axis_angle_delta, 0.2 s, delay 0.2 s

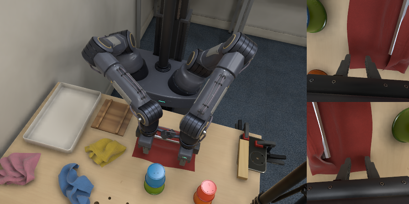R 509 91 45, -1 0 -100, 100 5 -1, 32. L 509 240 45, -1 0 -100, -100 -6 1, 34. Base. Camera 1049 234 988, -63 -16 -76, -31 95 6

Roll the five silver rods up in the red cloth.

right position: 0.8 -0.5 -2.6
left position: 0.0 -0.7 -2.6; rotation: -0.20 0.08 -0.98 0.3
